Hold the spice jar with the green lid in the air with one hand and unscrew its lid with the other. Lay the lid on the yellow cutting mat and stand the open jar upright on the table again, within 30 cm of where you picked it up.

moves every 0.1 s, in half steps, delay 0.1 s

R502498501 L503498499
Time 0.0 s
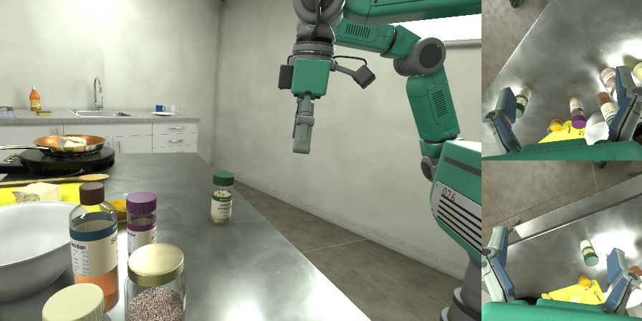C515 R545507450500600500481500402116e630466456 L526522359500600500481500402116e606466329

B501498502
B502493509
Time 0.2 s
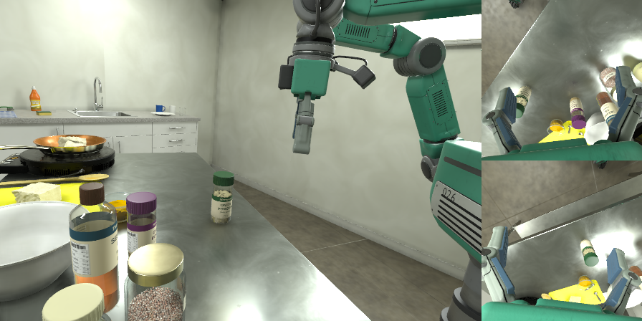C515 R545507450500600500481500402116e630466456 L526522359500600500481500402116e606466329

R504498501 L503496503 B505486518
B508479527
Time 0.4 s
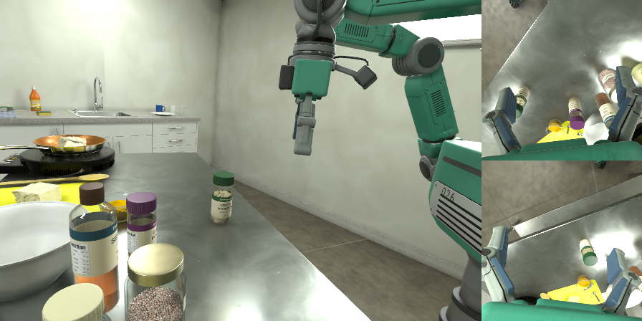C515 R543507449500600501484501401116e627466458 L526522357500600501484501401116e607466330

B511472536
B513465544
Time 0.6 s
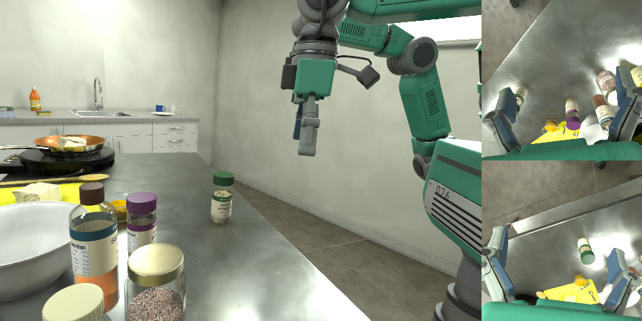C515 R539507449500600500489501401116e623466462 L527522357500600501489501401116e609466334

B516460552
B519455560
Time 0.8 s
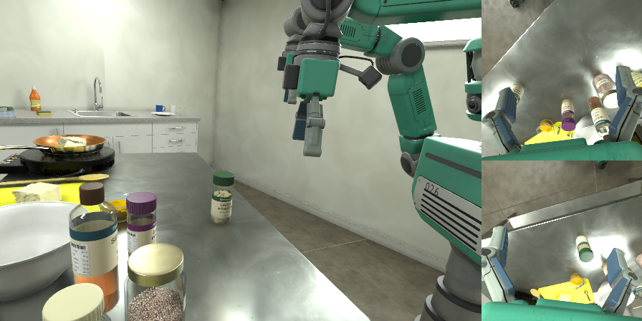C515 R533507449500600500496500400116e616466468 L528522356500600500496500400116e611466339

B521451566
B522447571
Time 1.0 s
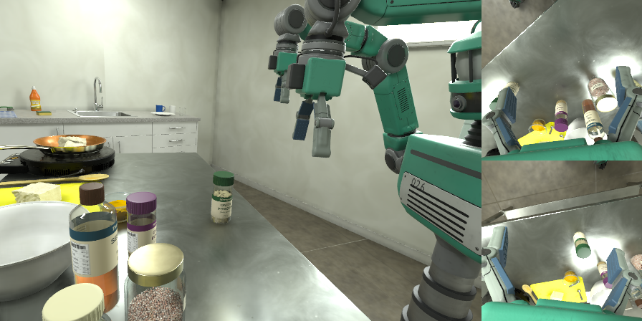C515 R527507448500600500503500400116e611466471 L529522355500600500503500400116e612466342

B524443576
B526440579
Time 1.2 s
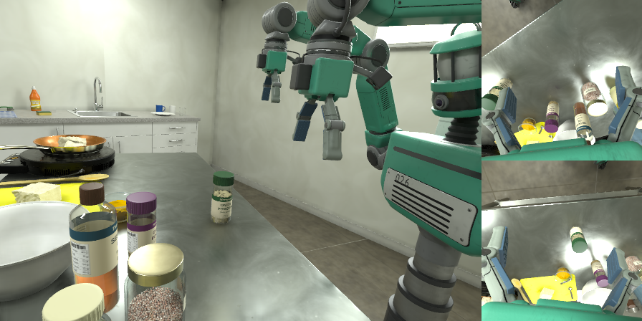C515 R519507445500600500514500401116e600466476 L530522352500600500514500401116e615466348

B527438582
L499498502 B527437583
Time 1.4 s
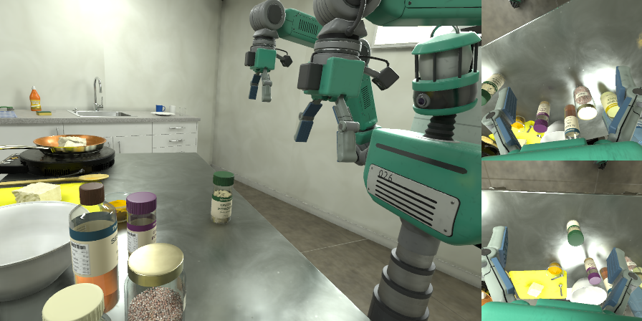C515 R510507441500600500525500403116e587466482 L532522350500600500526500403116e617466356

B527437584
B528438584
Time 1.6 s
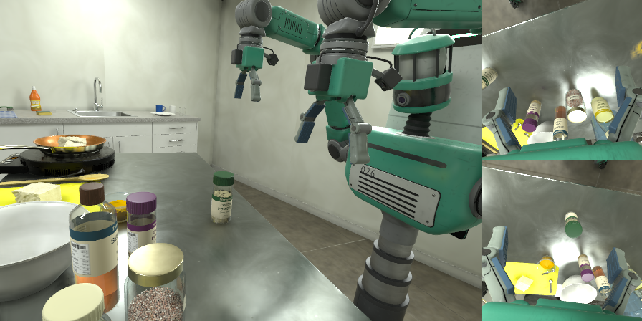C515 R499507435500600500540500408116e566466487 L535522348500600500540500408116e618466369

B527439582
B526440579
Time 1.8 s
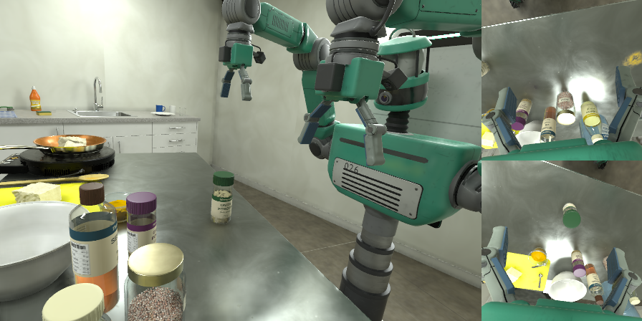C515 R494507430500600500548500413116e558466487 L537522347500600500549500413116e618466373

B524443575
B523446570
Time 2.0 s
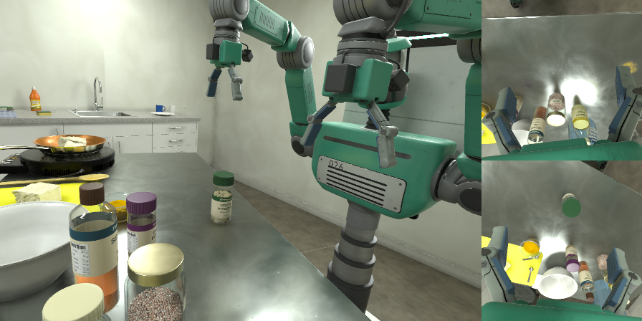C515 R485507421500600500560500420116e538466487 L540522346500600500561500420116e616466385

B521450565
B519455560
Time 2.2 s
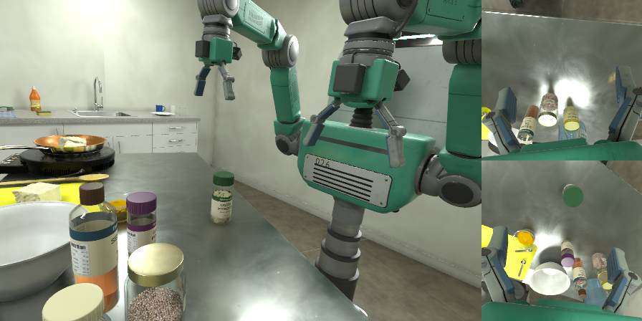C515 R480507415500600500568500427116e526466486 L542522346500600500568500427116e614466392

B516461552
B513467544
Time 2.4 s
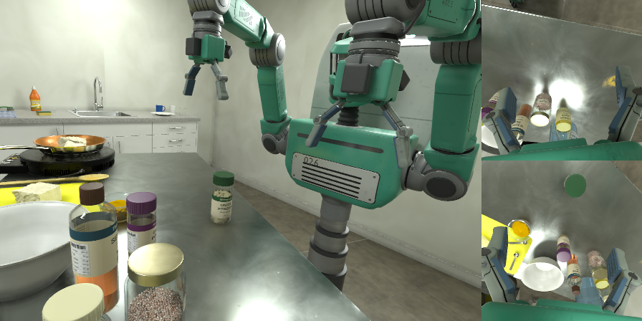C515 R476508410500600500574500432116e517466483 L543522345500600500574500432116e612466397

B510473536
B508479528
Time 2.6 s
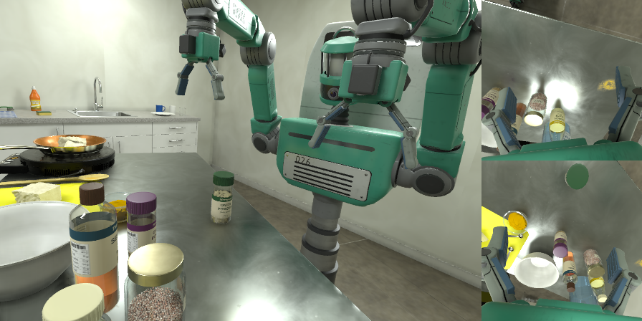C515 R474508405500600500577500437116e511466481 L545522345500600500577500437116e611465400

B505486518
B503493509
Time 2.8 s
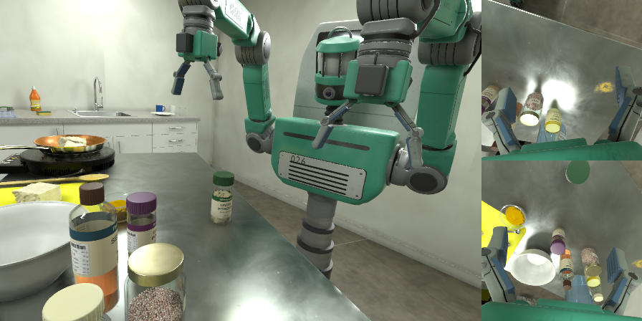C515 R473508403500600500579500439116e507466480 L546522344500600500579500439116e610465402

hold
hold
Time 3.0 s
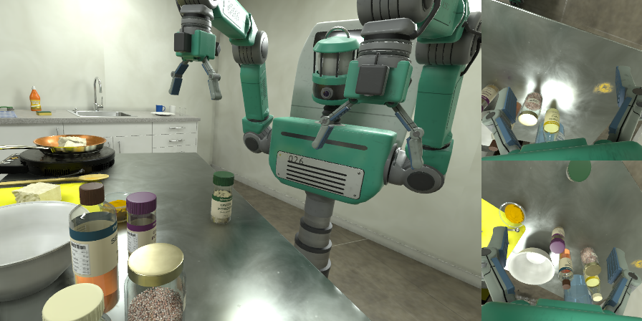C515 R473507403500600500580500439116e507466480 L546522344500600500580500439116e610465402

hold
hold
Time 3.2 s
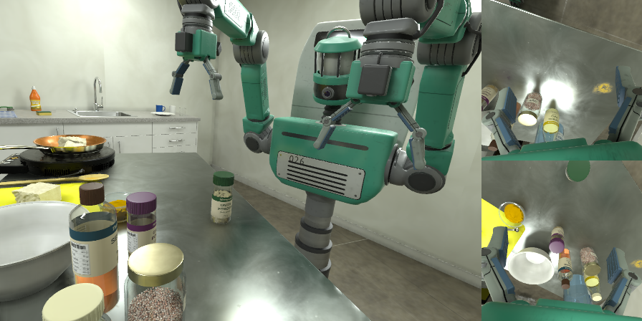C515 R474507402500600500580500439116e507466480 L547522344500600500580500439116e610465402

hold
hold
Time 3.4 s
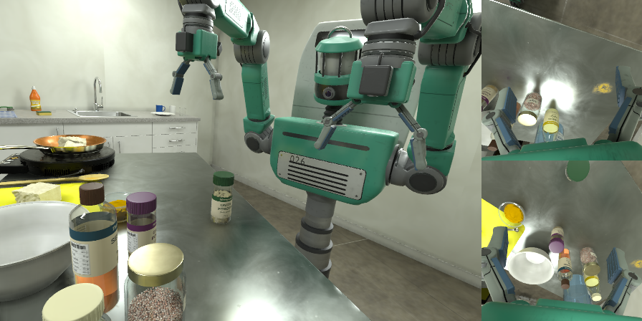C515 R474507402500600500579500439116e506466480 L547522344500600500580500439116e610466402

hold
hold
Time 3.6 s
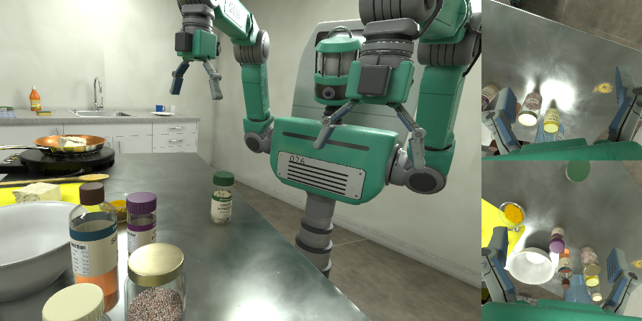C515 R473507402500600500579500439116e506466480 L547522344500600500579500439116e609466402

R501498503500508500460 L500500506505496504472
R501498503500520500500 L494506515514488509500
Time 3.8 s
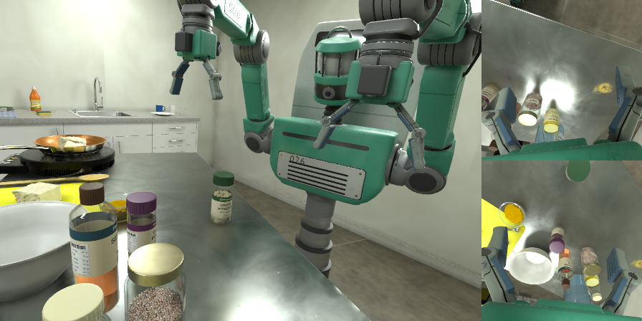C515 R473507402500600500579500439116e506466480 L546522344500600501580501440116e609466402

R501498503500544500500 L482520530529474520500
R504496501500566500500 L471534549542460529500
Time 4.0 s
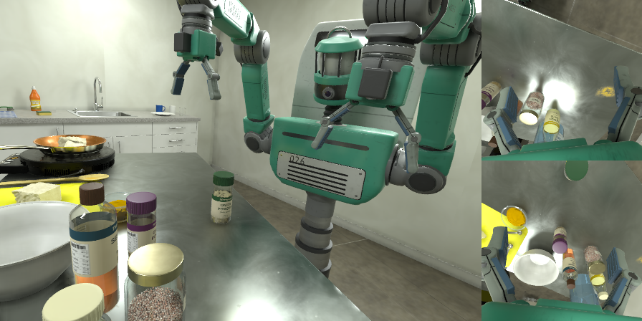C515 R473508403500600500573500431116e507466480 L545523346495600507583508445105e610466401

R504496501500582500500 L460550566553452529500
R504496501499588502500 L450558581560452527500
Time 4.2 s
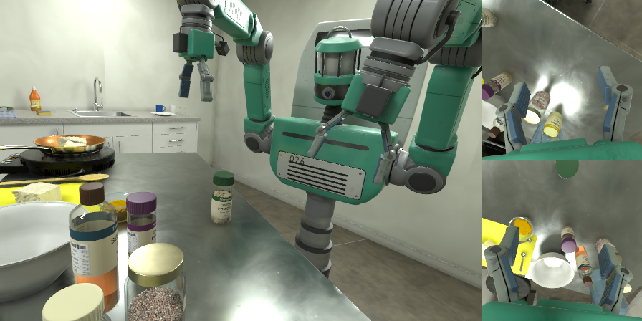C515 R473507402500600500551500414086e509466479 L541528352482596522589526461088e613466398

R501498503499590502500 L442566589566454523500
R499500504500588500500e512506485 L441566591569454520500
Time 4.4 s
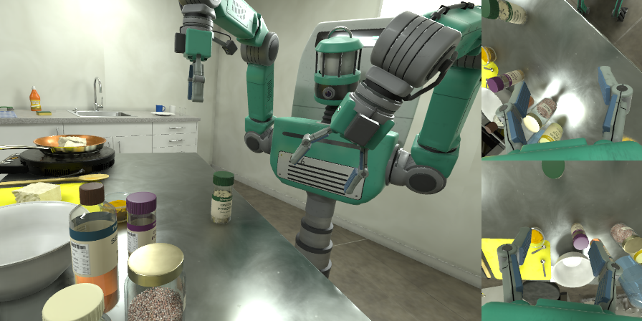C515 R474507402500600500512500401076e514467477 L534537363465584542590543491088e617468392

R498510506500588500500e503504493 L441568591572458515500
R493524508500590500500e496500500 L441566591575464512500
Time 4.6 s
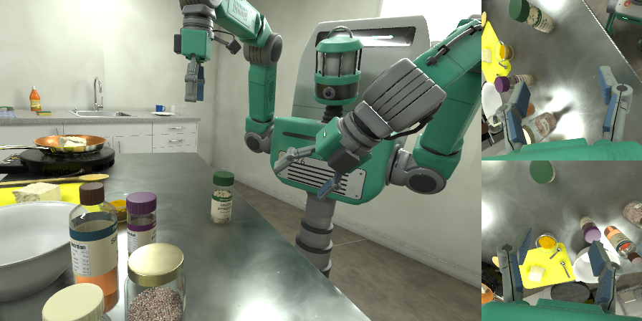C515 R474508403500600500480500402076e515467476 L528544372453569555587547516088e617471386

R481542521500590500500e501500503 L443566592577468510500
R466556532498590499500e500496506 L444564590579472507500
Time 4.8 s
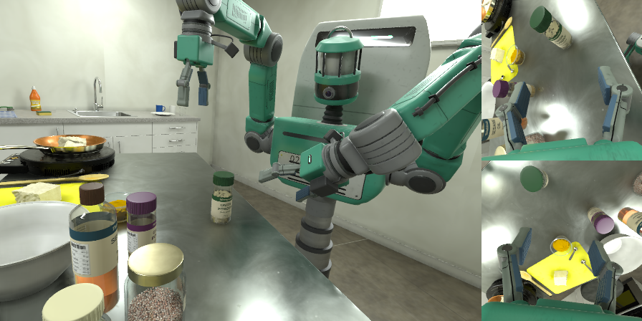C515 R473511403500600500456500410076e515467477 L523549379446555564584544533088e617474381

R457562539498590499500e497498507 L445562586578480502500
R453560544500588500500e498500499 L450556579574484498500
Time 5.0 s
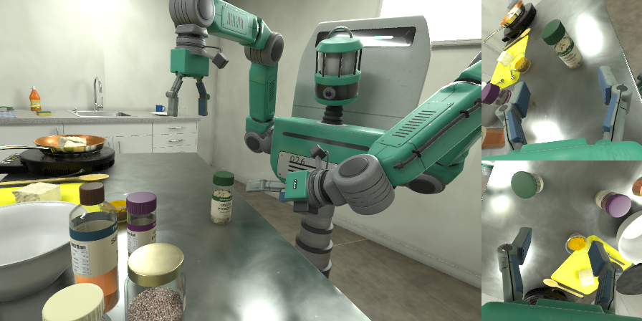C515 R469518407500600500429500429076e516466478 L517556388439534571579533552088e615483372

R452558546500584500500 L460548566561488491500
R456552543500578500500e497504492 L471534549544492487500
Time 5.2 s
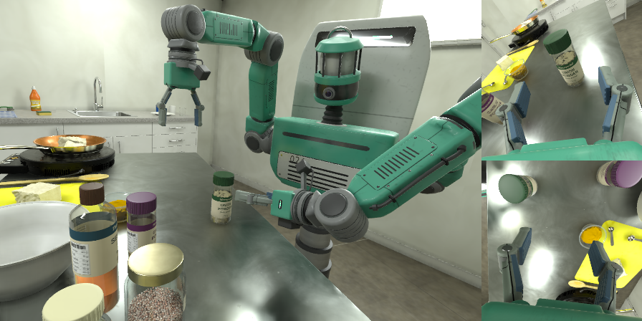C515 R462527412501600500407501462076e516466478 L511564397435514575576513564088e609499361

R470534533499556502500e485502501 L483520532526496488500
R484518520499530502500e485502501 L493508519512498492500
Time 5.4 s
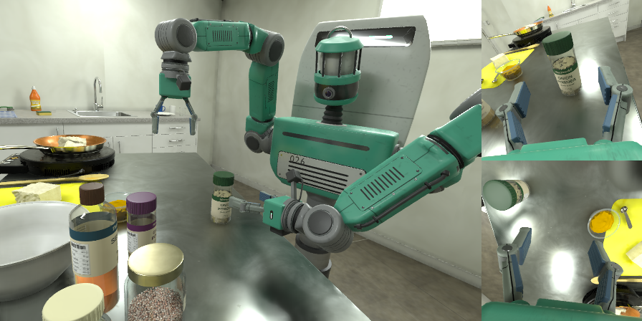C515 R459530415501600500402501481076e516466478 L509566400435509575576504565088e607501360

R495504509500512500500 L499502508
R499498504500504500500
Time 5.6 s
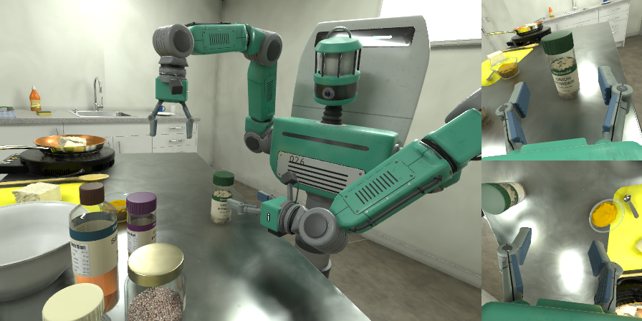C515 R457532416500600500401500489076e515466479 L508567401434508575575500566088e605503360

hold
hold
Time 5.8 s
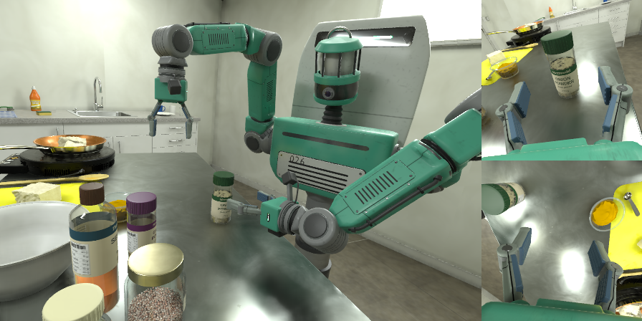C515 R457532416500600500400500490076e515466479 L508567401434508575575500566088e605503360

L501496503
hold
R503496503 L501496503
R505494504 L502494505
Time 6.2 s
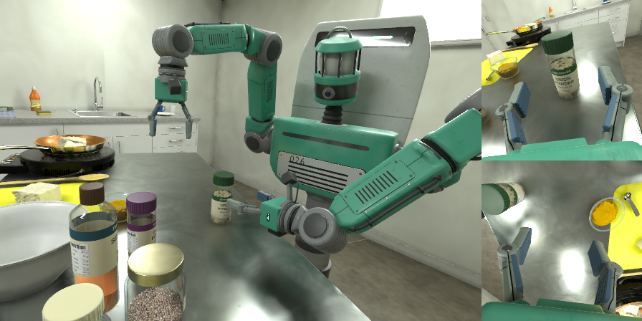C515 R457532416500600500401500490076e515466479 L508567401434509575575500566088e605503360

hold
hold
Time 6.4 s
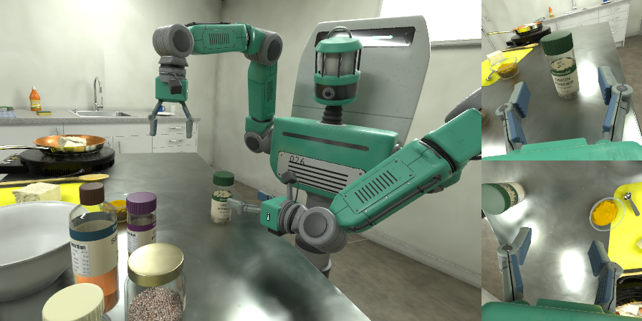C515 R458532417500600500401500490076e515466479 L508566402434508575575500566088e605503360

hold
L488504515
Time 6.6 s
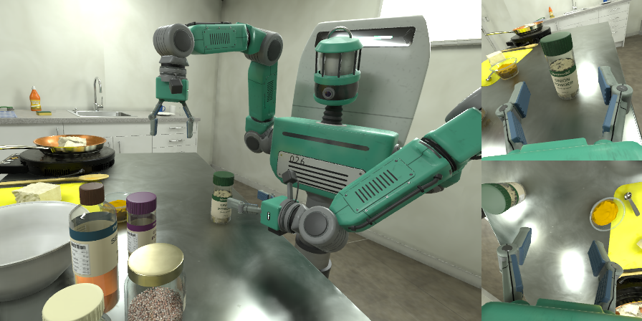C515 R458532417500600500401500490076e515465479 L508566402434509575575500566088e605503360

L475510531
L455520556e444522517
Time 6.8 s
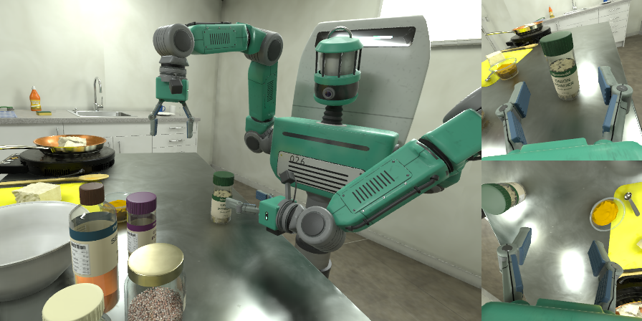C515 R458532416500600500401500490076e515466479 L506568405434508575575500566088e603504360

L441526570e431530523
L439526571
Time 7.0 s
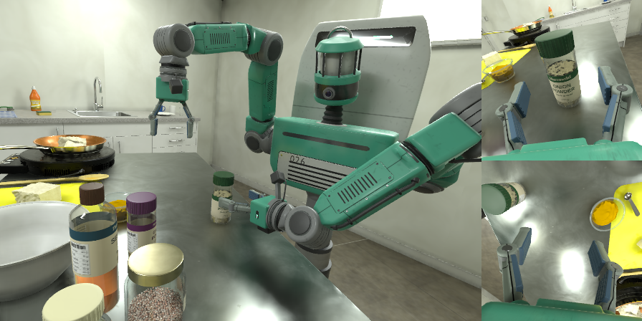C515 R458532416500600500401500490076e515465479 L499571411435509575575500566088e595507363

L449520560
L470510540
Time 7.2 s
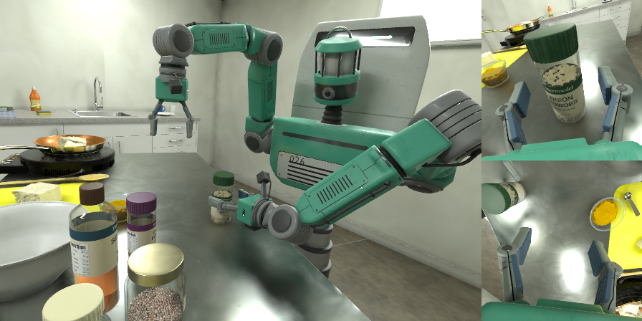C515 R457532417500600500401500490076e515465479 L495573417435509575576500566088e592509364

L486502520
L497496507
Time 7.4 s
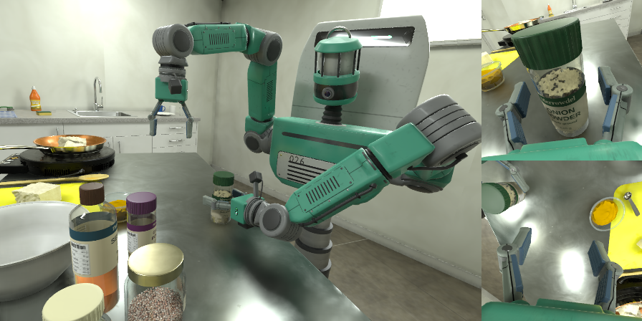C515 R457532417500600500401500490076e515465479 L492574420435509575575500566088e588511365

hold
hold
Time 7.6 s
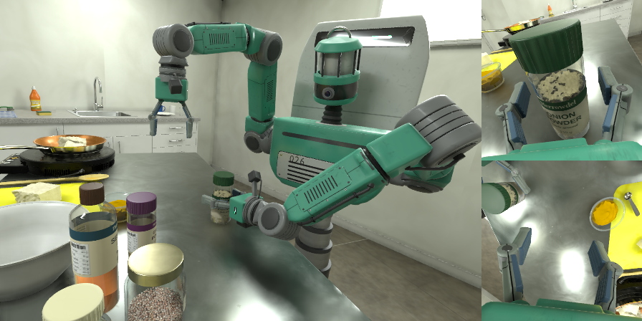C515 R457532417500600500401500490076e515465479 L491574421434509575575500566088e588512366

L502498501500500500460
L502498501500500500460
L504498501500500500460
hold
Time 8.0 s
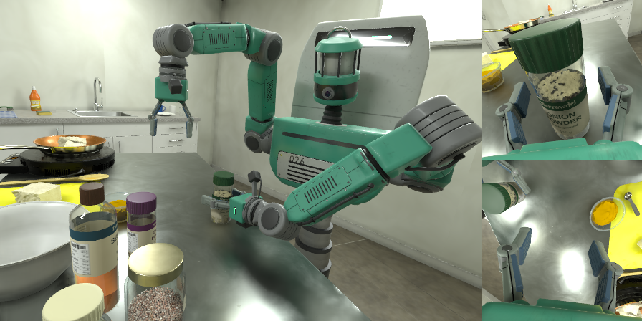C515 R457532417500600500401500490076e515465479 L491574421434509575575500566088e588512366

L502496501
L502496501500500500460
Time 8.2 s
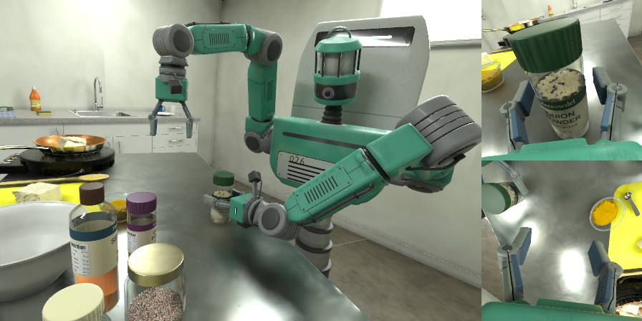C515 R457532417500600500401500490076e515465479 L491574421434509575575500566065e588512365

L502496501500500500460
L502496501500500500490
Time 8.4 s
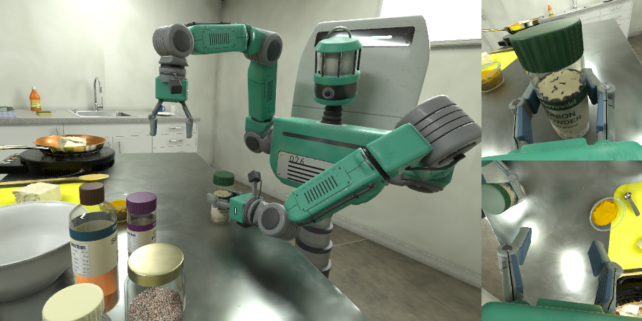C515 R457532417500600500401500490076e515465479 L491574421434509575575500566052e588512366

L502496501500500500490
L504496501500500500490
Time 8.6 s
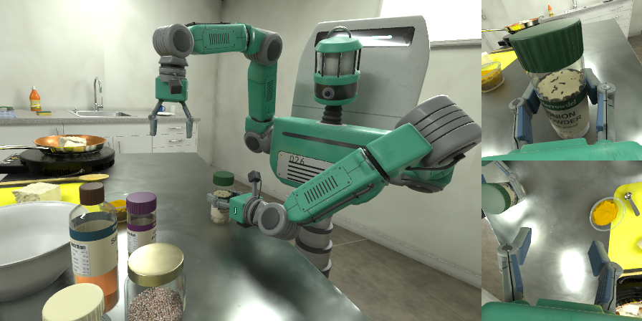C515 R457532417500600500401500490076e515465479 L491574420434509575575500566051e588511366

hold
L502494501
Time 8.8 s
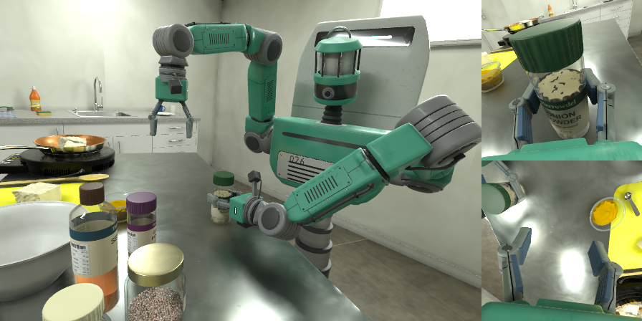C515 R457532417500600500401500490076e515465479 L491574421434509575575500566051e588511366

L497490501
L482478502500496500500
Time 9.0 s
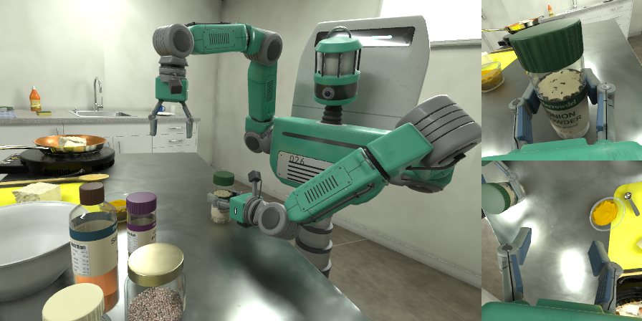C515 R457532417500600500401500490076e515465479 L491573420434509575575499566051e588511366

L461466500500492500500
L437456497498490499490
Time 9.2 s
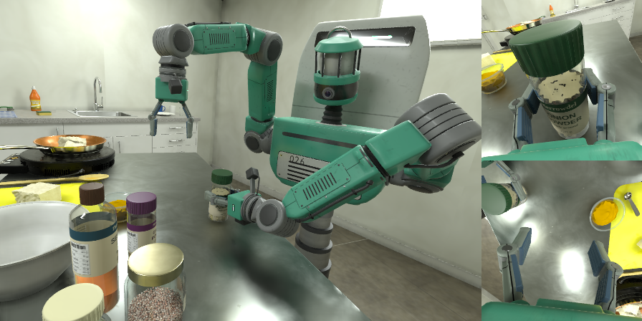C515 R457532417500600500401500490076e515465479 L488571420433509574574499567053e587511366

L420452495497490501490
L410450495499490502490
